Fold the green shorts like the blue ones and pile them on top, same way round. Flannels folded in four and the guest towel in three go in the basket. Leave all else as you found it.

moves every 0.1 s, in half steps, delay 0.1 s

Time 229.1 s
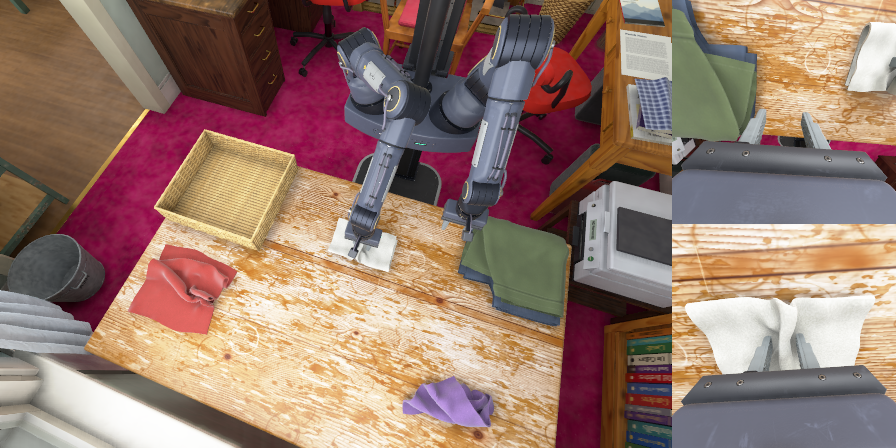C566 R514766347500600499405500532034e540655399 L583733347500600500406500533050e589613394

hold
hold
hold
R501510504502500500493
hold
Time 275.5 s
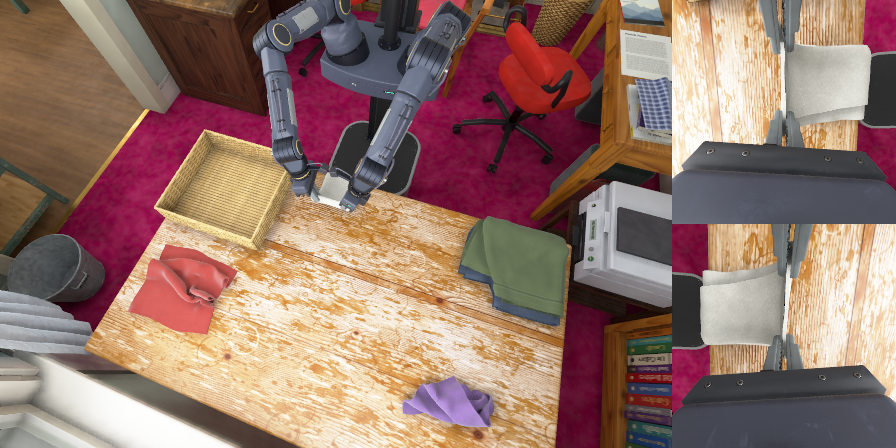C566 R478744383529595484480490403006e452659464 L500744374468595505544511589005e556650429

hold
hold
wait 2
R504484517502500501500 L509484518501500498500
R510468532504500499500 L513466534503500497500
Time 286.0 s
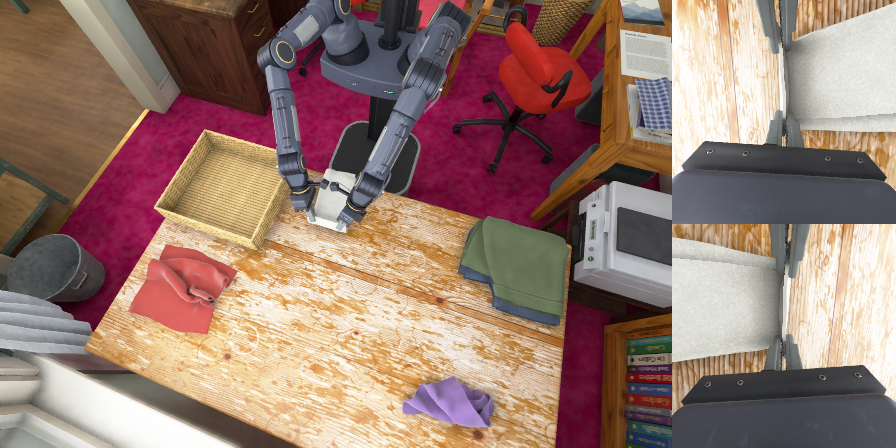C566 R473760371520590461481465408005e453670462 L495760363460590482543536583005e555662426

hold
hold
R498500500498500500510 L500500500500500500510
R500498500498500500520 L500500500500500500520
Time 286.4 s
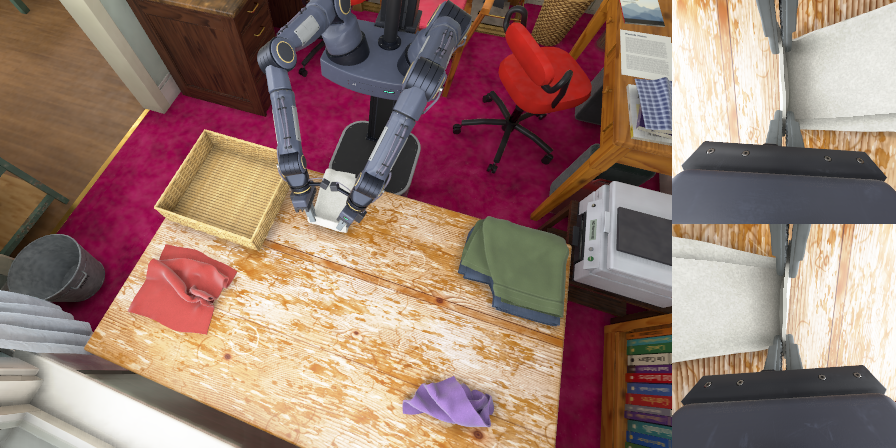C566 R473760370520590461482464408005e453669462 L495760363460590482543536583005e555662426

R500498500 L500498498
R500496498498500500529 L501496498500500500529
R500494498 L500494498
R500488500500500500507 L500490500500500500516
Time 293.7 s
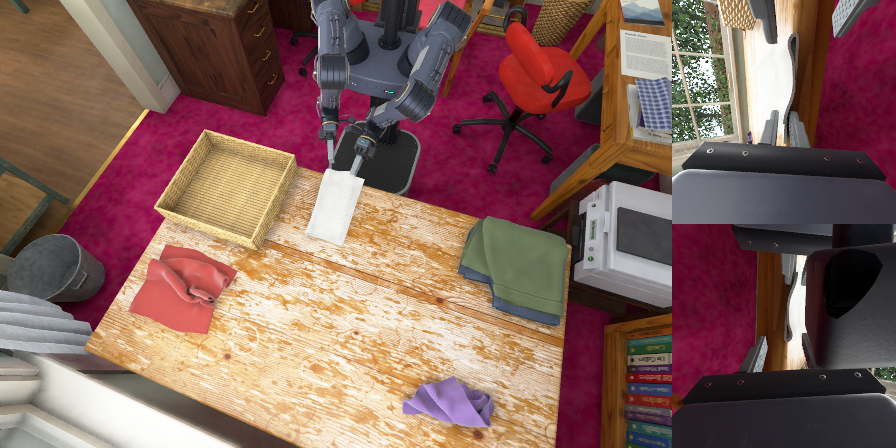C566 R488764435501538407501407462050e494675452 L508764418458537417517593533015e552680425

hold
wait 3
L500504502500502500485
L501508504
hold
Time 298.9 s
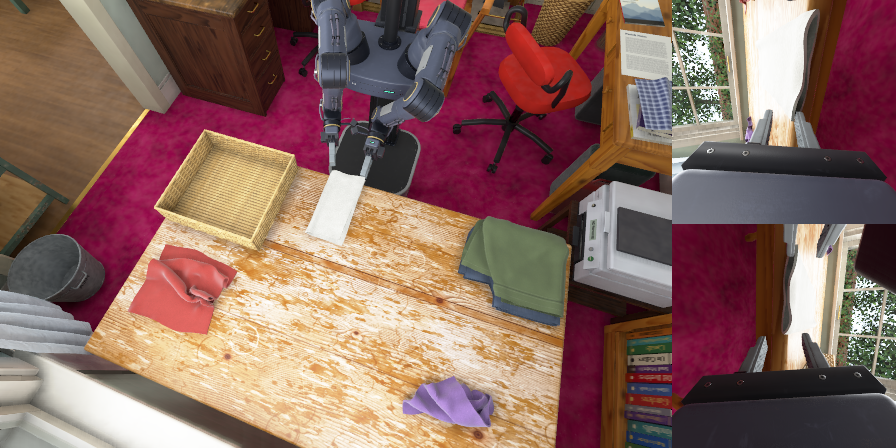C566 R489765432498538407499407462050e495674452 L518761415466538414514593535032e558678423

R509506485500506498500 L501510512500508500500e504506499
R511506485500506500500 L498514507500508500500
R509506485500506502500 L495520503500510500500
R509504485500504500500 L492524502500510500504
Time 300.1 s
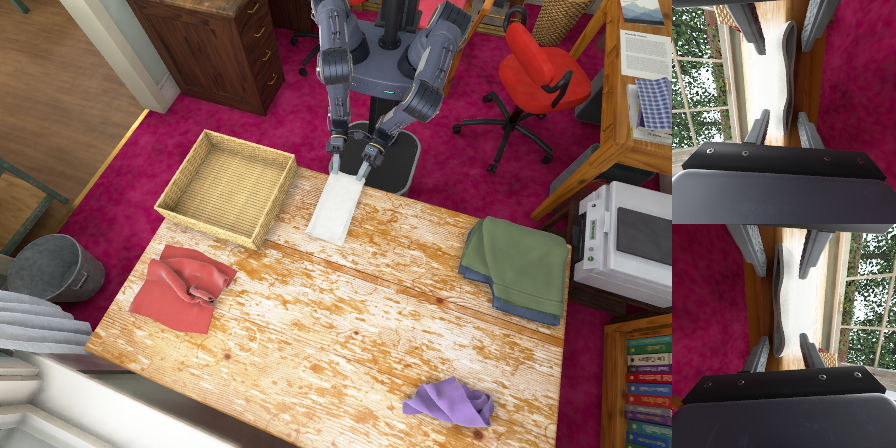C566 R492767420489538408495407463044e497671452 L514767412452538421519593532040e557678423

hold
hold
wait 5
R498502500
hold
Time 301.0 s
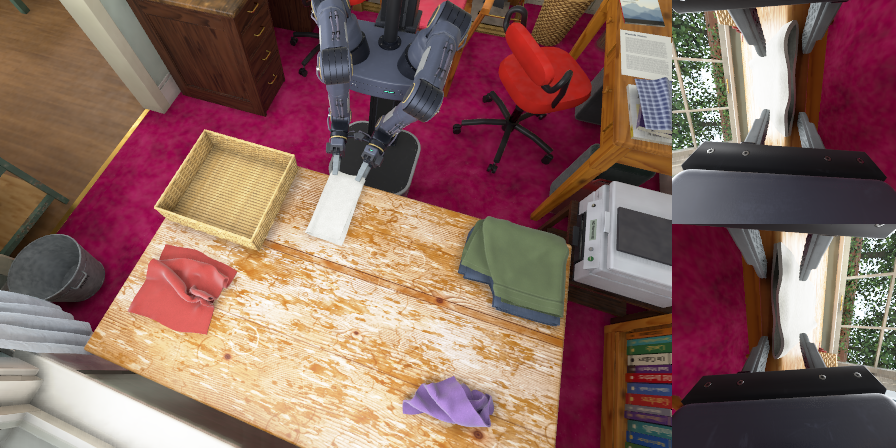C566 R491767420488538408495407462044e497671452 L513767412452538421519593532040e557678423

R500502502
hold
R500502502500500500494 L500500500500500500495
R500500502 L502500500
R501496504498500500487 L502498501498500500489
L503498503
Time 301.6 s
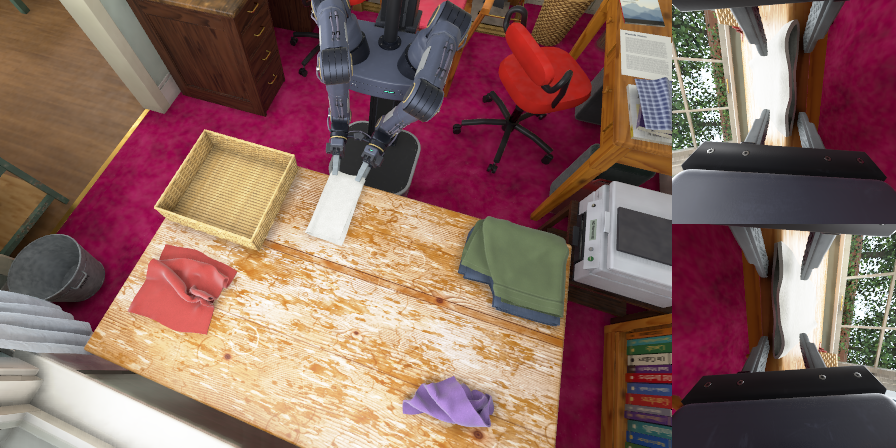C566 R491767420488538408495407462042e496671452 L513767412452538421519593532040e557678423

R501498504500500500493 L503498503500502500482
R501498504
R501498504500500500490 L502500501500500500493
R501500504498500500492 L500500502
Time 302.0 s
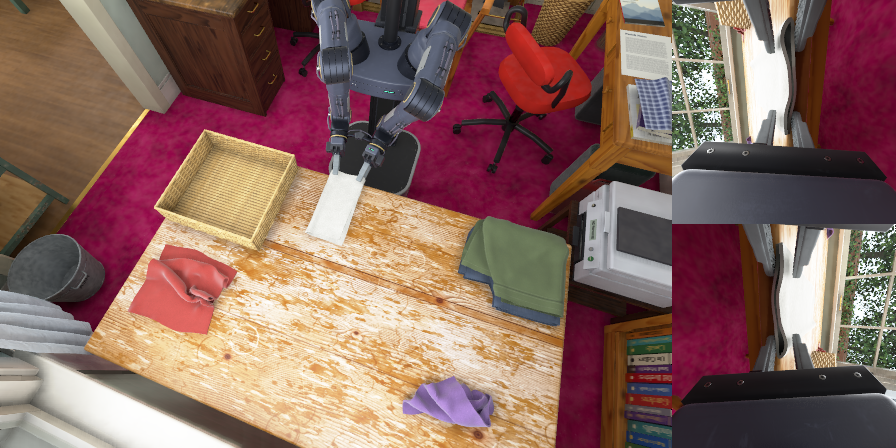C566 R492766420488538408495407463024e497670452 L514766412451537421520593532022e558677423

R501502504498500500493 L500500502500500500492
R501506504500500500493 L501504504500500500492
R501508504500500500492 L503508505
hold
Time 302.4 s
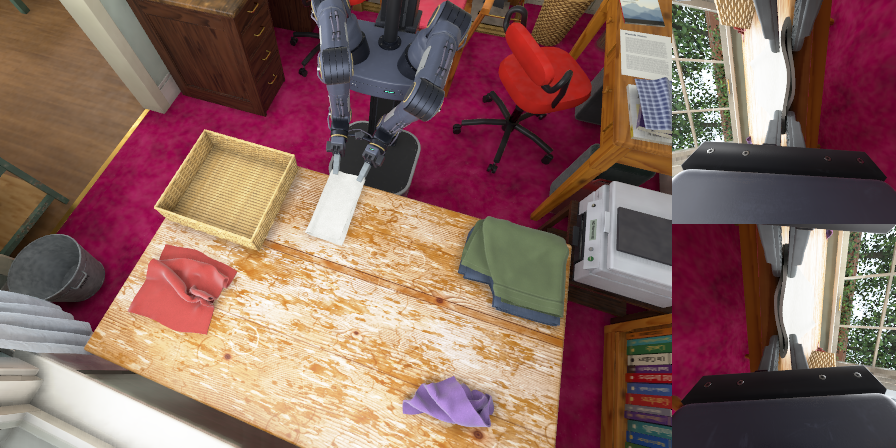C566 R492766421488537408495407463008e497671452 L514766412452537421520593532007e558677423

R499504504500500500495
hold
hold
hold
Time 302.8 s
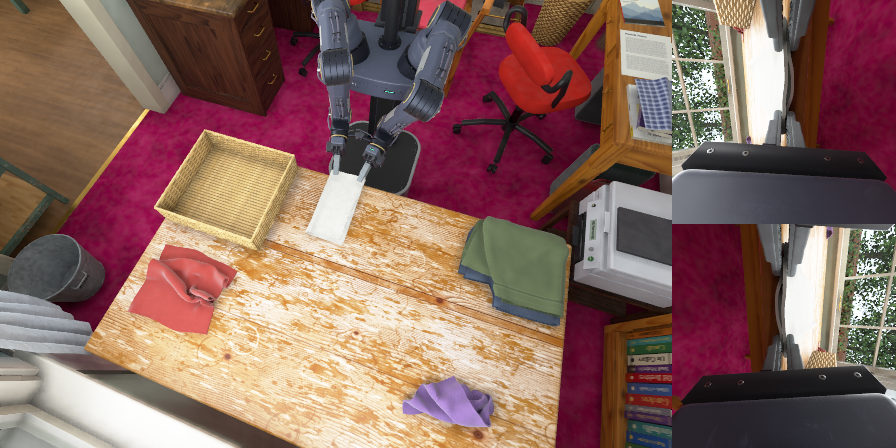C566 R492767421488537408495407463007e497672452 L514767412452537421519593532007e557678423

hold
hold
Le491492504
Le459480519
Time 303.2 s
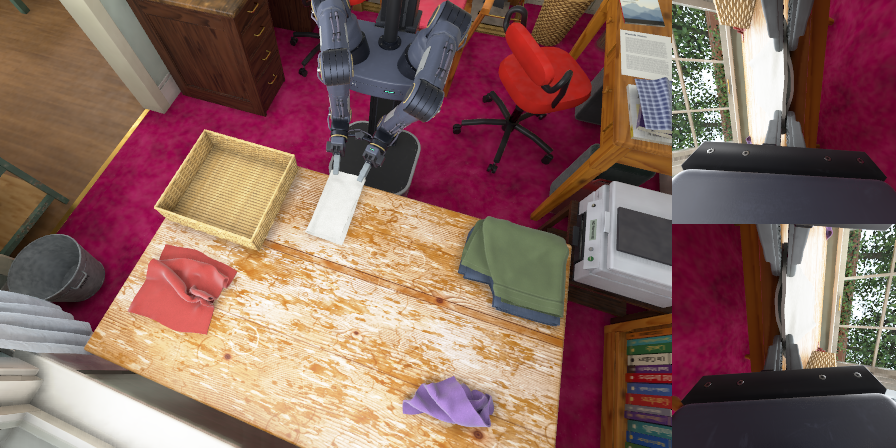C566 R492767421489537408495407464005e497672452 L514767412452537421519593532007e557678423

Le436470531
Le427468539
Le427474545
Le426480552
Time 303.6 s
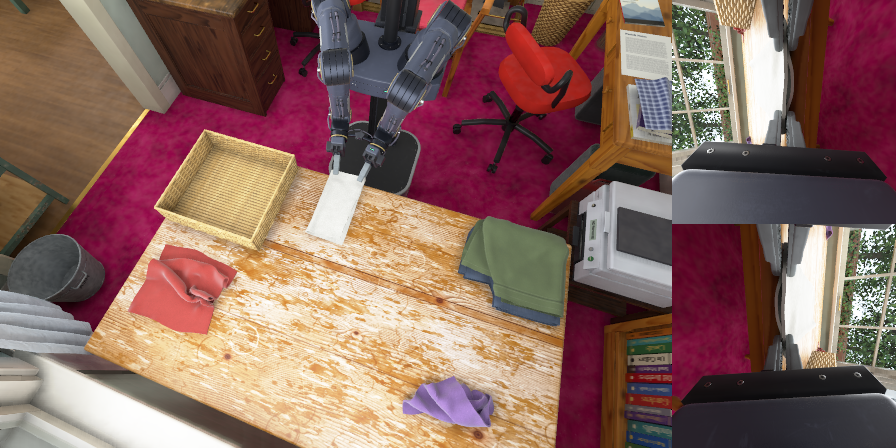C566 R492767421489537408495407464005e497672452 L514767412451537421519593532007e546674429

Le429482555
R500496502504502499500 L500496502503500497500e443474552
R500480502512502497500 L500478502509500496500e478444528
R500462502517500494500 L500460502515498494500e511418510
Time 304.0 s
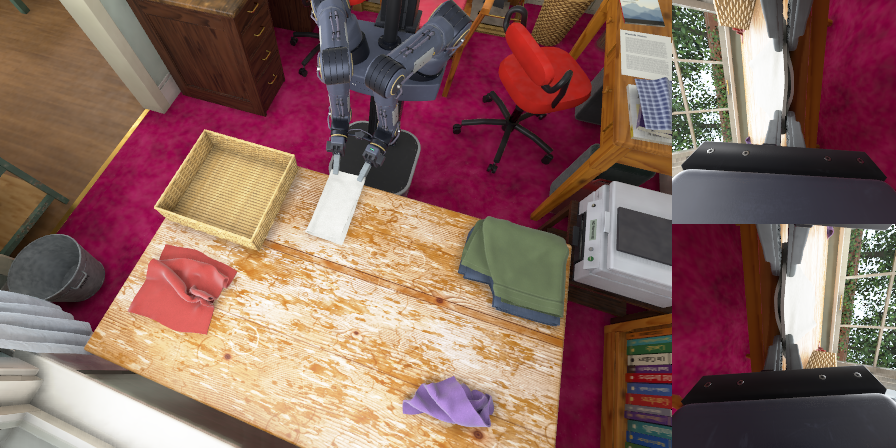C566 R492765421488540409494408460005e497667452 L514765413452540422521592534007e531667440

R500454502519500493500 L503454503519498493500e524402506
R500454502519500493500 L501454506519500493500
R500450502519500493500e476398535 L501450506519500493500
R501450504521502493500e476398543 L501450506519500493500
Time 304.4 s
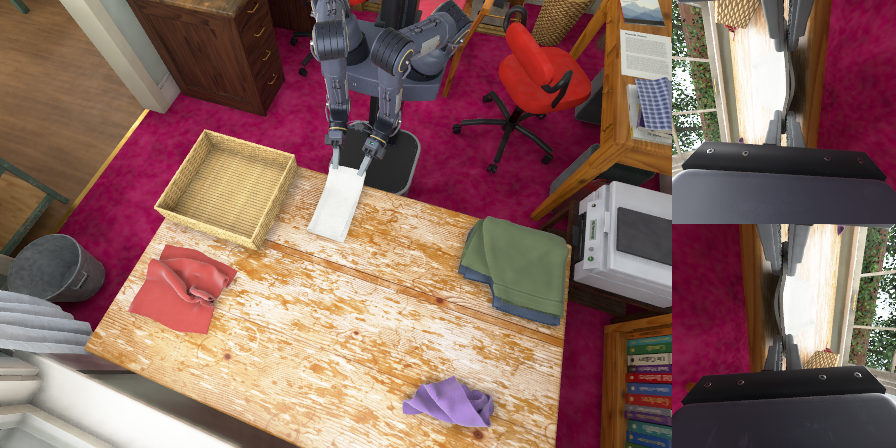C566 R492756421490551415490414450005e494653456 L514756413454551427524586545006e535652442

R501448504523502492500e474392554 L501448504523500492500
R501448506527500491500 L503448505524500490500
R501446506527500491500 L503446505526500489500
R501442506529500491500 L501442506527500491500
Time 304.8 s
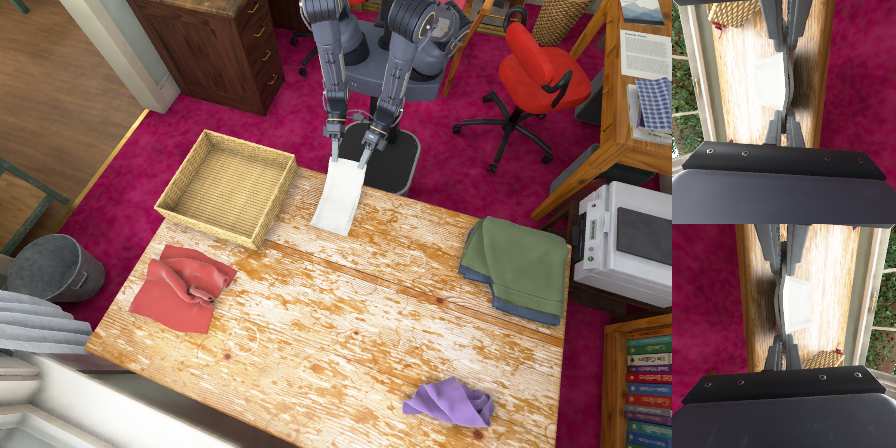C566 R492745422493565425485425436005e489632466 L515745414457565437529576558006e544632447

R501440506529500491500 L503440505529500491500
R501440506529500491500 L504440507528500489500
R502444508529500491500 L502442508528500489500
R502444508528500489500 L502444508526500489500
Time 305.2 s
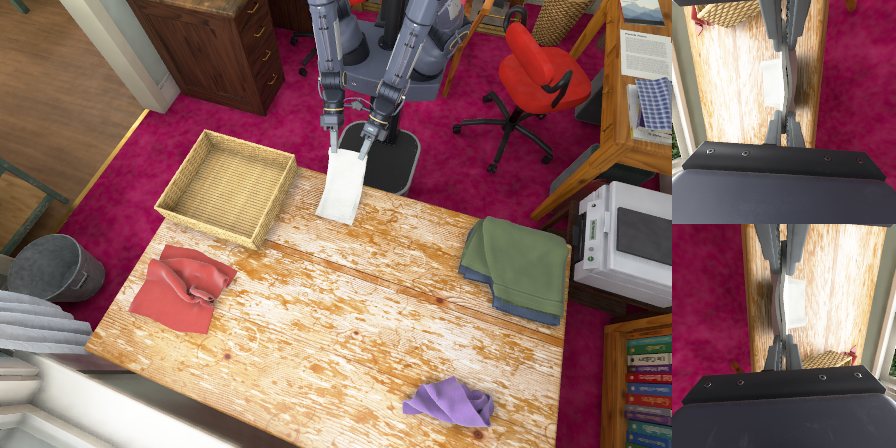C566 R492732423498579439481440422005e487614482 L515732415463579452534560572006e557614458

R502446510526500489500 L504446507527500491500
R502446508527500491500 L502446508527500491500
R502448508525500492500 L504448507525498492500
R502450508523502492500 L502450508522500490500
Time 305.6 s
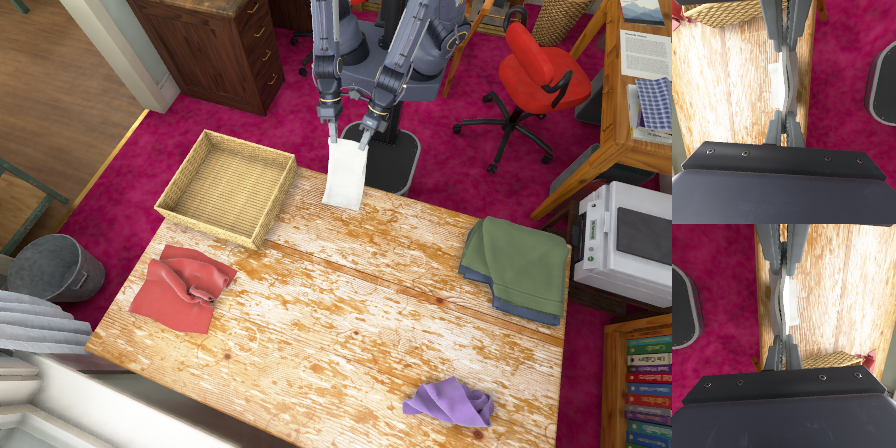C566 R493719424505589455477457413005e490605495 L515719416468589468537543582006e563605470

R502450508523500492500 L502450508522500490500
R502452508525500492500e517492516 L504452507523500492500
R501452506525500492500e513494509 L503452505523500492500
R503454505523500492500 L503454505523500492500
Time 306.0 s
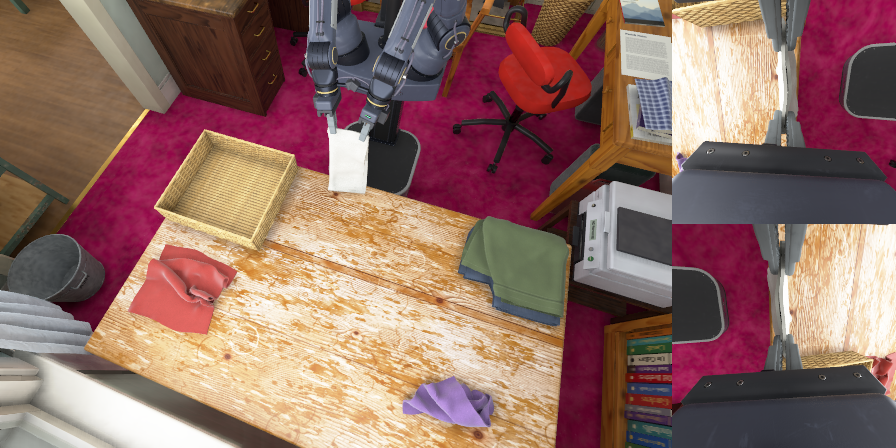C566 R493708425510595470475474407005e493602501 L516708417473595483539527588006e564602476

R502454508523500492500 L502454508522500490500
R500462508521500495500 L502462508518500491500
R500480506512500497500 L501480506
hold
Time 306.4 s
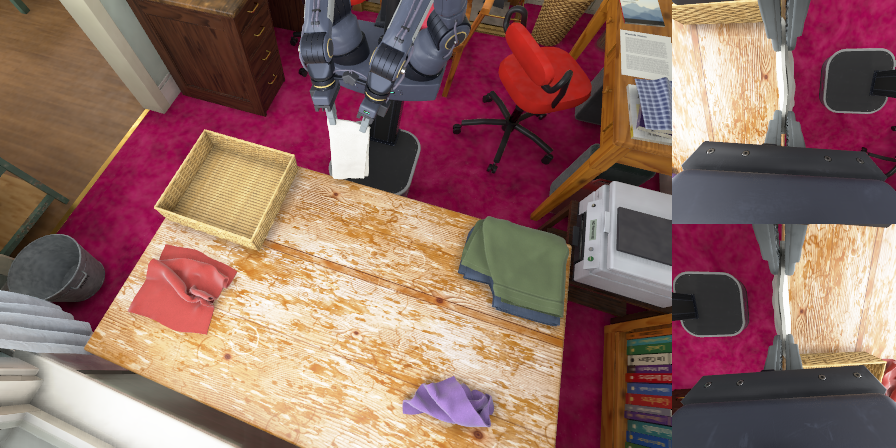C566 R493699426515598485474489404005e494602501 L516699418479598497540512591006e565601476

hold
hold
hold
hold
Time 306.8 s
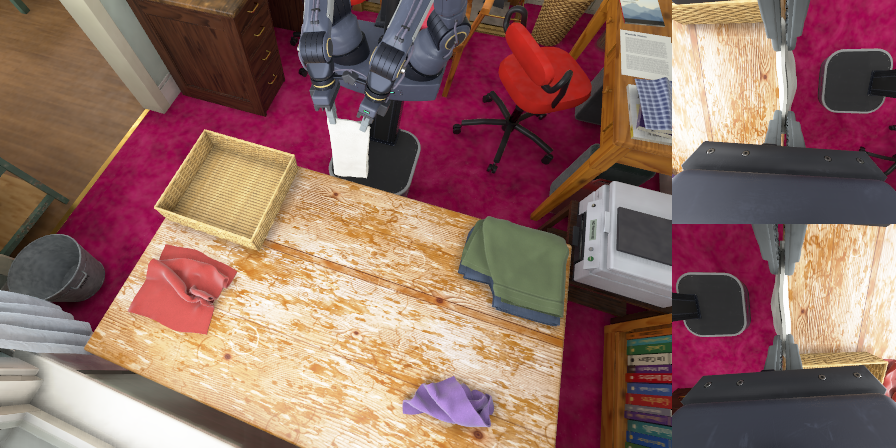C566 R493699426515598485474489404005e494602501 L516699418479598497540511591006e565602476

L502502501
hold
hold
hold
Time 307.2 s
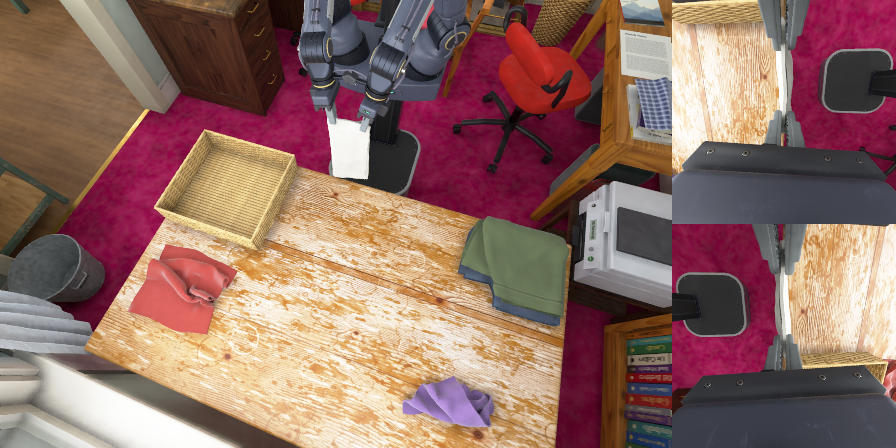C566 R493699426515598485474489404005e494602501 L516699418479598497540511591006e565602476

hold
hold
hold
hold
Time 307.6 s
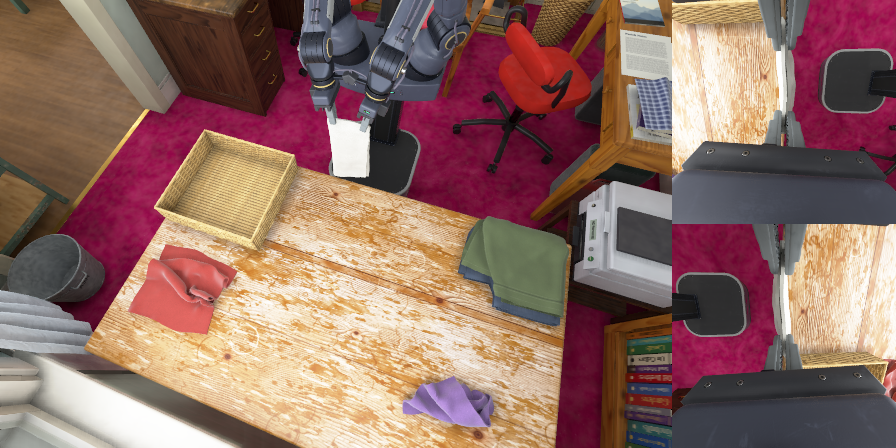C566 R493699426515598485474489404005e494602501 L516699418479598497540512591006e565602476

hold
hold
hold
hold
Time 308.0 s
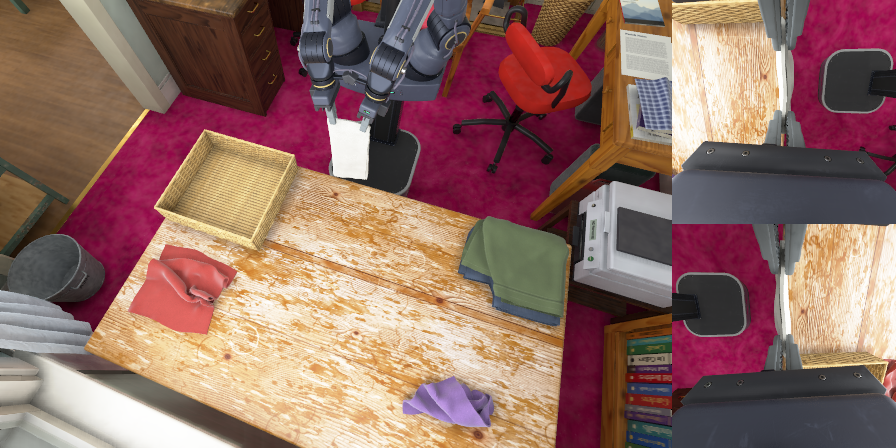C566 R493699426515598485474489404005e494602501 L516699418479598497540512591006e565602476

hold
hold
hold
hold
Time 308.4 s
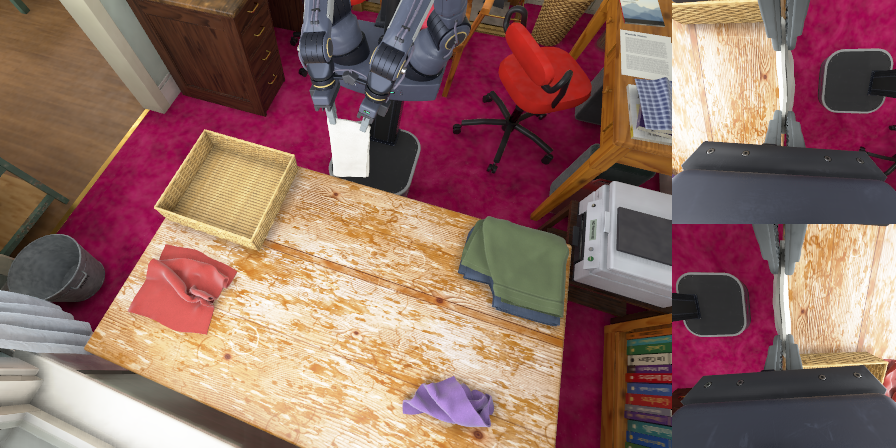C566 R493699426515598485474489404005e494602501 L516699418479598497540512591006e565602476

hold
hold
hold
hold
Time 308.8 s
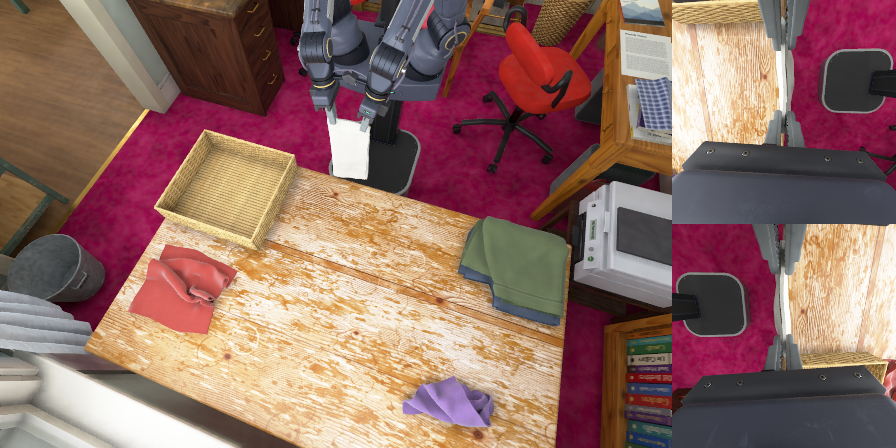C566 R493699426515598485474489404005e494602501 L516699418479598497540512591006e565602476

hold
R501514506508500498500 L503514505508500498500
R502528510514500497500 L504528507514500497500
R502532508515500494500 L503534503515500494500
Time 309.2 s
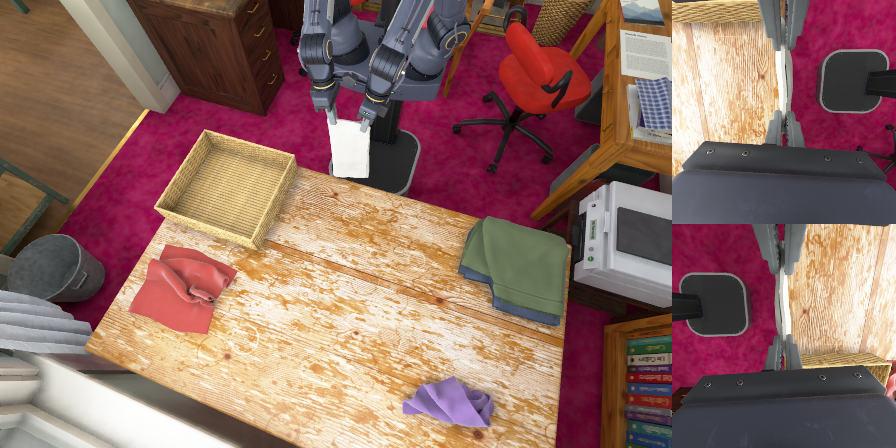C566 R494701426516598488474492404005e494602500 L516701419480598501540508591006e565602475

R501528504515500494500 L502528501515500494500
R497526495519500493500 L499524494517500494500
R493522481519500493500 L493522481517500494500
R488518470517500494500 L490518469517500494500
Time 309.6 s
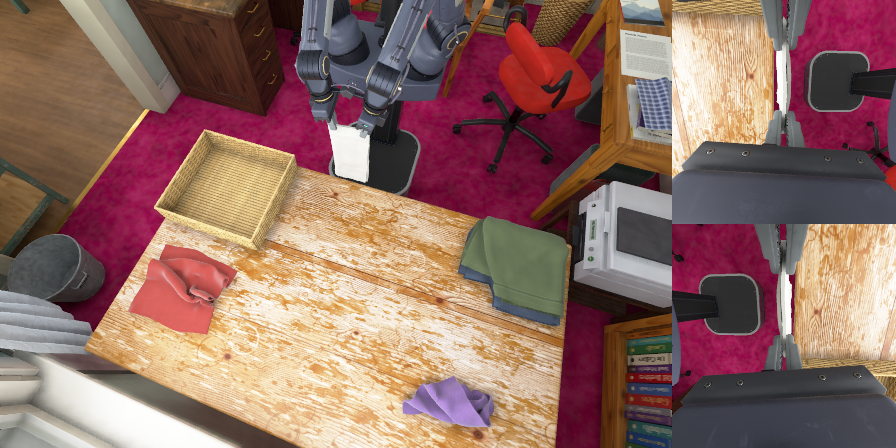C566 R493707425521598501474507404005e493608489 L516707417484598514540494591006e558608466

R488514468513500495500 L489514466515500494500
R487510466512500497500 L487510464512500497500e469540460
R485510465510500498500 L487512464510500498500
R487514466508500498500 L489514466
